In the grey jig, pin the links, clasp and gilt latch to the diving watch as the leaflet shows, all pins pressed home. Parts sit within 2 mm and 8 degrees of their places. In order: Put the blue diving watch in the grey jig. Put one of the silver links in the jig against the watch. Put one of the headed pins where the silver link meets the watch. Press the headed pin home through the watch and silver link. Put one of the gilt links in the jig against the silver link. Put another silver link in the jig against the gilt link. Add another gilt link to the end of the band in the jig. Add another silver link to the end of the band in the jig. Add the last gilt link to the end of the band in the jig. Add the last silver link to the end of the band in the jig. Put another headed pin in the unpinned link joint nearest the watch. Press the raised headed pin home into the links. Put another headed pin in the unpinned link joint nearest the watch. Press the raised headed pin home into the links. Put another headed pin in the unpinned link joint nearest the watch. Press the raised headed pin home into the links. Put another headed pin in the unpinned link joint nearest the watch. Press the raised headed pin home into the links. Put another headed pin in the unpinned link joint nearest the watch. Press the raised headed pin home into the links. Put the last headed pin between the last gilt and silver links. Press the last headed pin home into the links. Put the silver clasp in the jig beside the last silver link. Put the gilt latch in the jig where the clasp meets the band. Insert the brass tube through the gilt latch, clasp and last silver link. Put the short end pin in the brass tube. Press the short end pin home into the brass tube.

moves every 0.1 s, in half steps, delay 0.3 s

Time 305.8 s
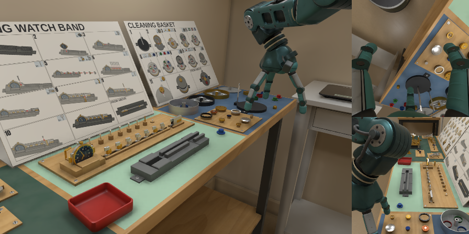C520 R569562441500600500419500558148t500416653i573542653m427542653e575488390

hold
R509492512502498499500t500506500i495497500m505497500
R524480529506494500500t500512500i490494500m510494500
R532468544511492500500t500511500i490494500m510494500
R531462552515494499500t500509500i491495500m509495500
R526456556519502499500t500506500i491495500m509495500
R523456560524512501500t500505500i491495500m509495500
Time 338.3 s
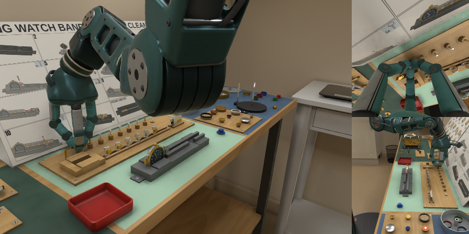C520 R448570383500600500600500492002t500492652i508504653m491505652e498519325

hold
hold
R501490498
R501478498
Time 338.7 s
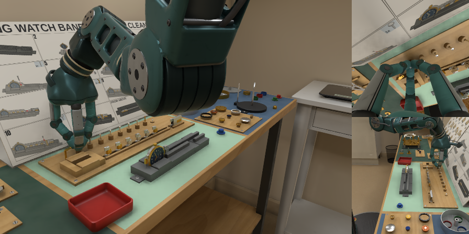C520 R448570383500600500600500492000t500493652i507504652m492504652e498519325

R500468500
R504462500
R530462496500502500500
R560470492500504500500
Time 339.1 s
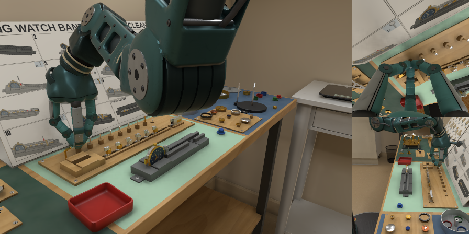C520 R448568383500600500600500492000t500493652i507504652m492504652e498519325

R584480489500506500500
R595488487500508500500
R598492486498508499500
R598496486499508497500
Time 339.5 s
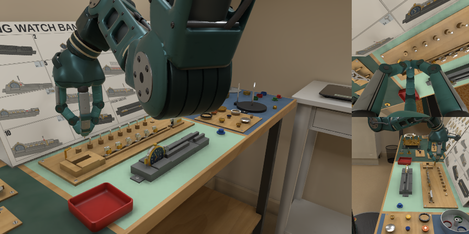C520 R456560382500600500599501490000t500493652i507504652m492504652e503521322

R599498489499508497500
R595500487498506499500
R582504488498506499500
R563506491501506498500
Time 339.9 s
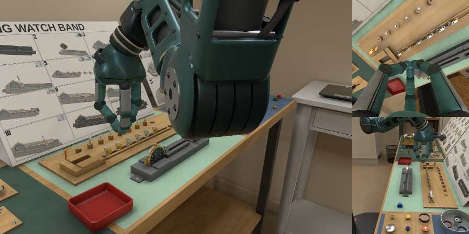C520 R478559379500600500599500484000t500493652i507504652m492504652e510523315

R535506496
R509506500
hold
hold
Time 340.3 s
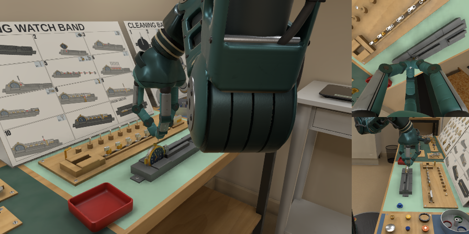C520 R493559377499600500598501480000t500493652i507504652m492504652e513524311

R500500500
Rt500501500
hold
R499504502
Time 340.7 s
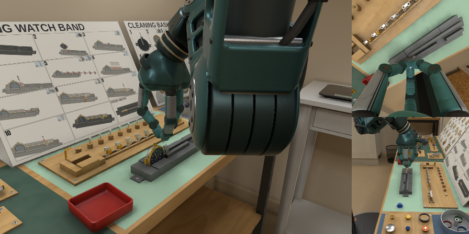C520 R494560377500600500598500480000t500493652i507504652m492504652e513524311

R498508505
R498508504
R501508498
R502506495
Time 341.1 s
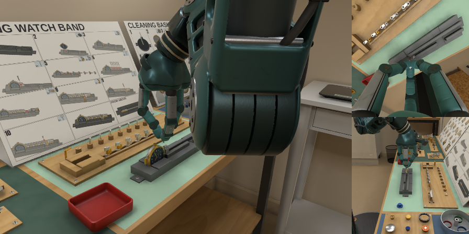C520 R494560377500600500598500480000t500492652i507504652m492504652e513524311

R502506495
R501506498
hold
hold
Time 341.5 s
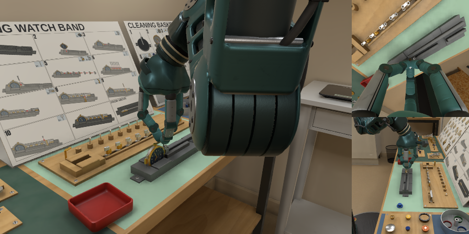C520 R494562377500600500598500480000t500492652i507504652m492504652e513524310

R500500500
hold
hold
R500506500
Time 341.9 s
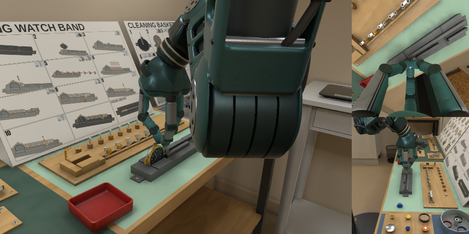C520 R494563377500600500598500480000t500492652i507504652m492504652e513524310

R499510502
hold
hold
hold
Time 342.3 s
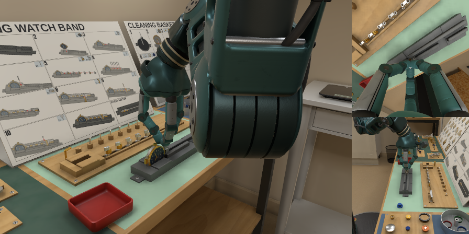C520 R494563377500600500598500480000t500492652i507504652m492504652e513524310

Ri499499500m501499500
Rt500501500i499500500m501500500
Rt500499500i501500500m499501500
Rt500498500i501501500m498501500
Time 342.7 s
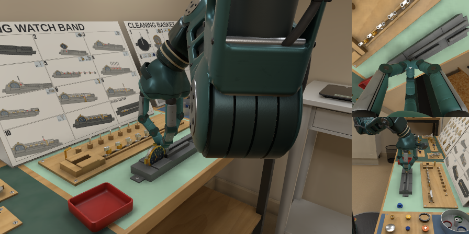C520 R494564377500600500598500480000t500492652i507504652m492504652e513524310

Rt500497500i502501500m497502500
Rt500497500i503502500m497502500
Rt500495500i505503500m493504501
Rm493504501
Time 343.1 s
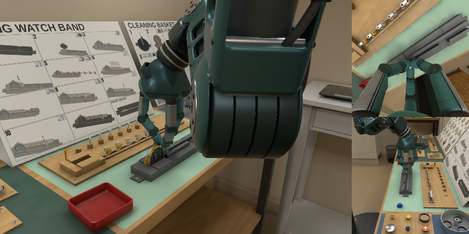C520 R494564377500600500598500480002t500491652i508505653m492505652e513524310

Rt500497500m492505502
hold
R499494497m493504503
R499480497m493504503
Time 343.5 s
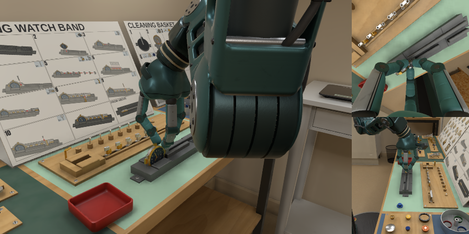C520 R494564377500600500598500480012t500486652i513507653m488507651e513524310

R502472496500512500500m499501501
R510474493500536500500m504498500
R514486489500554500500m505497499
R515496487500560500500
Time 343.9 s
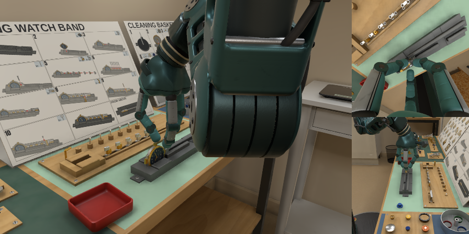C520 R494561377500600500598500479017t500485652i513508653m482510653e513524310

R511502490500546500500
R506504496500522500500
R502506501
R499510502
